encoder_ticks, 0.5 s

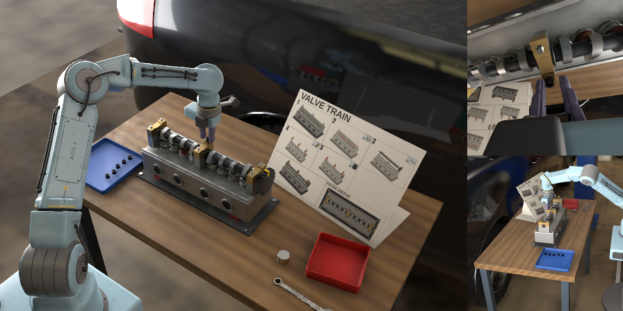R joints -34 47 -57 85 17 83 129, 624 11 193, 0 0 -100, 5 100 0, 21. Torso joints 493. Base. Camera -224 -666 1030, 63 44 -64, 57 -82 0
1667,2582,1395,3016,2239,2996,3519,21,493,0,0,2048

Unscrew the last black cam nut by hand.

1667,2582,1395,3016,2239,2996,3519,0,493,0,0,2048
